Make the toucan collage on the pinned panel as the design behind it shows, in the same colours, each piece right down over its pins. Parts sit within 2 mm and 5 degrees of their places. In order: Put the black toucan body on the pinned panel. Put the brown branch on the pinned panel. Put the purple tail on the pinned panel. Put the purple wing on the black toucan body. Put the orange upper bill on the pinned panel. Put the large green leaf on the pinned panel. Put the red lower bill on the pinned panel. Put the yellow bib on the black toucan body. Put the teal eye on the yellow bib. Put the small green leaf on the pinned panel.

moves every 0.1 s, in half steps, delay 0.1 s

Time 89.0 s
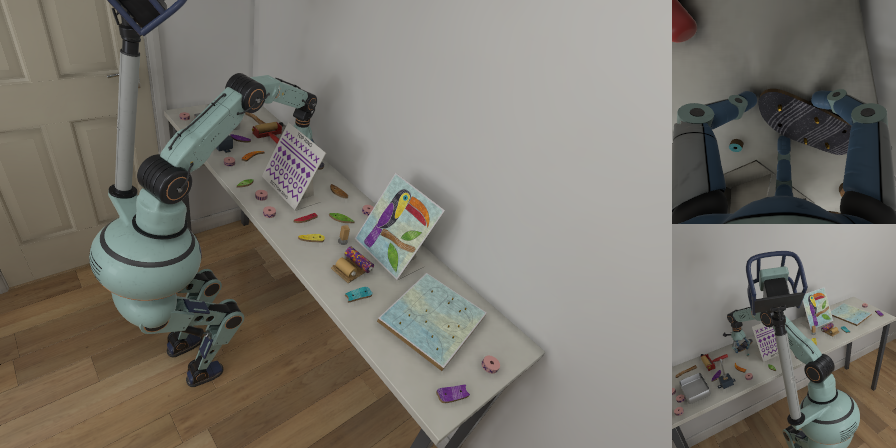C539 R491738652500600500590500457067t500458644i537521644m464521644e445646584

R500504500t500505495i499500500m501500500
Rt500503500i496498500m504498500
R500498500i494497500m506496500
R500498500t500502502i493497499m507496499
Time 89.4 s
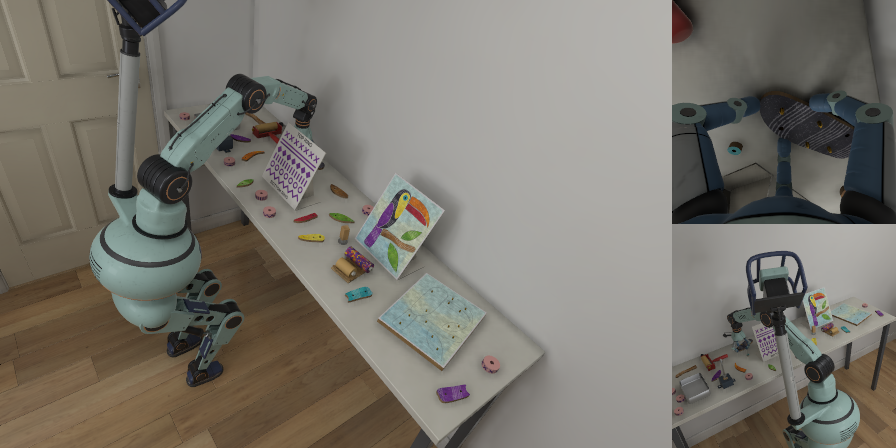C539 R491739652500600500590500457062t500463638i534520640m466520640e445647584

R500498500t500503500m506497499
hold
R500496500
R500490500m506498498
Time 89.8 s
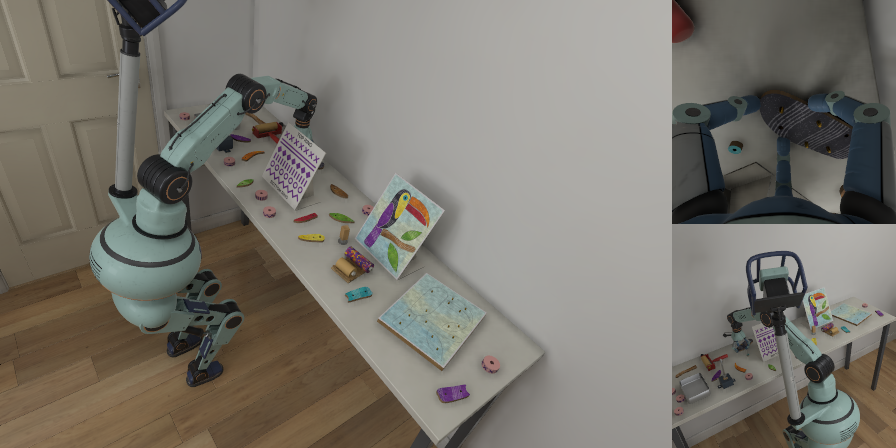C539 R491738652500600500590500457060t500463641i533519641m467518641e445647584

R500478500
R500462500
R500434500
R500408500
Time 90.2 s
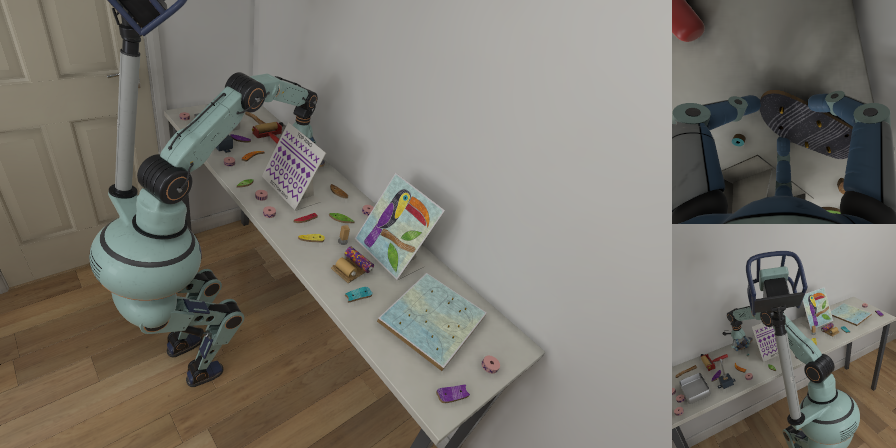C539 R491734652500600500590500457060t500463640i534519641m467518641e444645583

R500392500
R500382500
R501380498
R500384496501500498500
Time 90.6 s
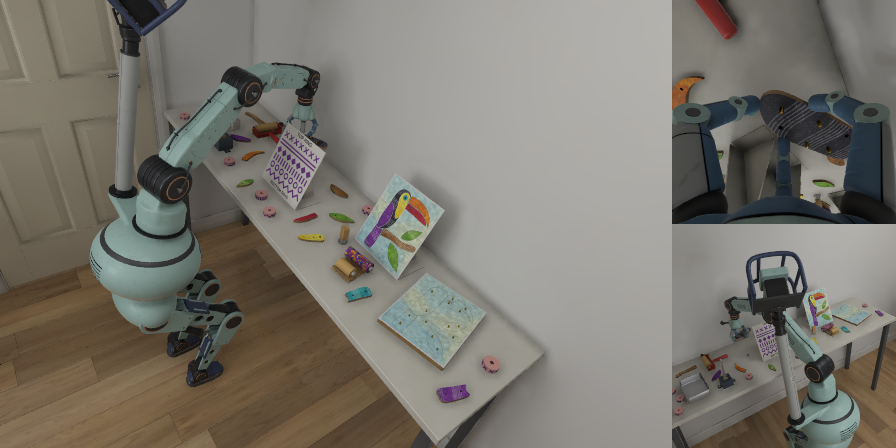C539 R491714652500600500590500457060t500463640i534519641m467518640e442639580

R501386491513498489500
R501390482529496478500m507499499
R503402467541494466500
R503420455545492459500
